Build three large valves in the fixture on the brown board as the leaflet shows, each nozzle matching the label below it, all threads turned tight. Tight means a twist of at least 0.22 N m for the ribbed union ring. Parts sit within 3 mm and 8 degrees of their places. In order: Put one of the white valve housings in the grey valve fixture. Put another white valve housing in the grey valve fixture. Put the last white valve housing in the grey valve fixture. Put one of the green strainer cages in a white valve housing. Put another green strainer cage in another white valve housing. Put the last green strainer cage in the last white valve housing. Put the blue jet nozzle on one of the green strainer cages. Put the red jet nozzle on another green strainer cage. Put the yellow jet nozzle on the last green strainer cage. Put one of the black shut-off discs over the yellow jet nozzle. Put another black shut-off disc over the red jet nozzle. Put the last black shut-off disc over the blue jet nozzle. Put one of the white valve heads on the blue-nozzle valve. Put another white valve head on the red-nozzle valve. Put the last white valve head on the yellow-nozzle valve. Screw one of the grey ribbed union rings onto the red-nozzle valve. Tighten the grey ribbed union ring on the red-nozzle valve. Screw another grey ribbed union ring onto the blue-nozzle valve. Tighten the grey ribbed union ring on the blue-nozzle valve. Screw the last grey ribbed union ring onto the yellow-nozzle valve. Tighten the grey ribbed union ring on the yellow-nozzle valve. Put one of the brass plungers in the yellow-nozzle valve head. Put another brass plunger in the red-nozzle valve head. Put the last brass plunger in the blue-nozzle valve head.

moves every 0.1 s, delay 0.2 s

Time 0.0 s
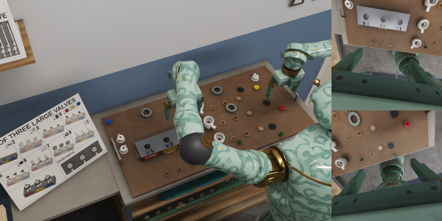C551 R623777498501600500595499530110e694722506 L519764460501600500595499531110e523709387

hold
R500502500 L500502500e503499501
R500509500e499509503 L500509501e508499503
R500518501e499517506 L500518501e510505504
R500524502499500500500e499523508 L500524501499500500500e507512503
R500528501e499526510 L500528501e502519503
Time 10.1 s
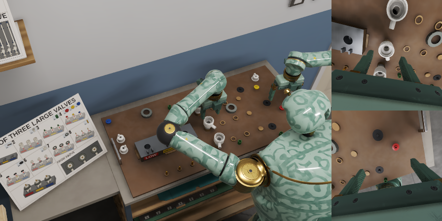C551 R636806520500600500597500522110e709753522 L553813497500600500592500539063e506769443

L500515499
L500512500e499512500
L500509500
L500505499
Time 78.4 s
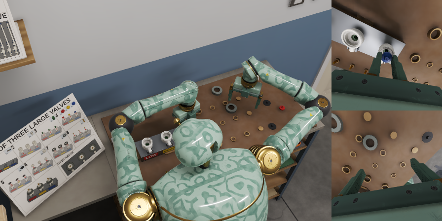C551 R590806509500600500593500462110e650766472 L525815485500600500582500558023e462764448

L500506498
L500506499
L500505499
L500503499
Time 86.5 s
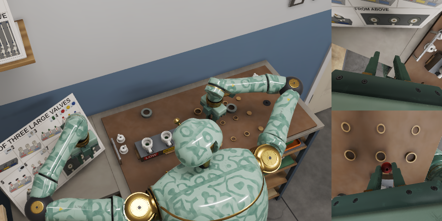C551 R551815491501600500562500421024e623757490 L425806438500600500581500558034e402772372

R449495480
R449496480
R450496481
R450496480
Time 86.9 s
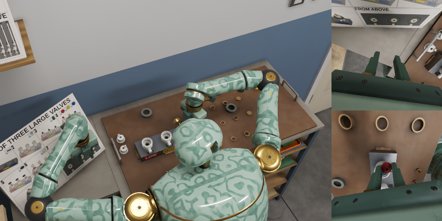C551 R529813483501600501562500421024e600754495 L425806438500600500581500558034e402772372

R450497480
R450498480
R450498481
R455500483
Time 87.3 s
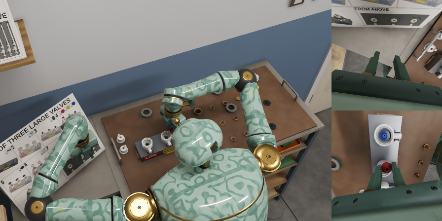C551 R508812475501600500562500421024e577752494 L425806438500600500581500558034e402772372

R462502485
R472503489
R481503493499500501500
R491502496
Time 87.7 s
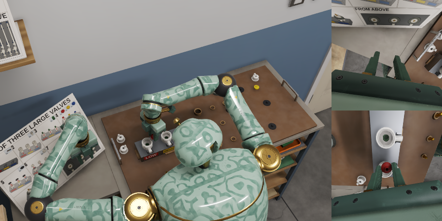C551 R489812468501600501562500421024e558753487 L425806438500600500581500558034e402772372

hold
hold
R500499500
hold
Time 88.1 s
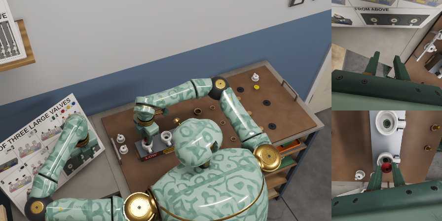C551 R484813466500600500562500421024e553754485 L425806438500600500581500558034e402772372

R500501501496500496500
R500502502493500493500
R499504502495500495500
R500505501
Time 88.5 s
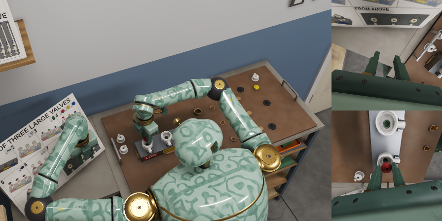C551 R484813467504600496562494422024e553754485 L425806438500600500581500558034e402772372

R501506499
R501506499
R500505500
R500503500
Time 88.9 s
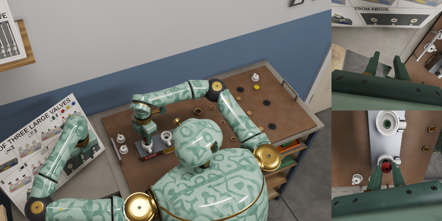C551 R484816467507600493561490422024e551756484 L425806438500600500581500558034e402772372

hold
hold
hold
R500500500500500500510
hold
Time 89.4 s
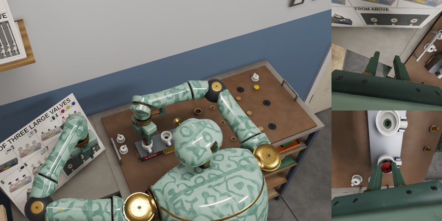C551 R484817467507600493562490422024e551757485 L425806438500600500581500558034e402772372

hold
hold
hold
hold
